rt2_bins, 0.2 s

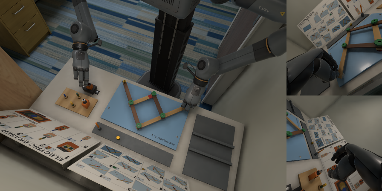R 533 -111 991, 46 11 -88, 58 72 39, 30, tips 17 23 123, 26 70 124, 6 70 124, -13 40 67. L 300 328 894, 1 0 -100, -98 -21 -1, 8, tips 17 -35 123, 25 -58 124, 6 -60 125, -14 -43 56. Base. Camera 748 364 1696, -40 -26 -88, -58 81 3

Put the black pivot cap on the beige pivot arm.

0 128 128 128 128 128 128 174 128 128 128 128 128 128 128 128 128 128 128 128 126 128 128 128 128 128 255 128 131 129 128 126 128 128 127 128 128 128 128 128 128 128
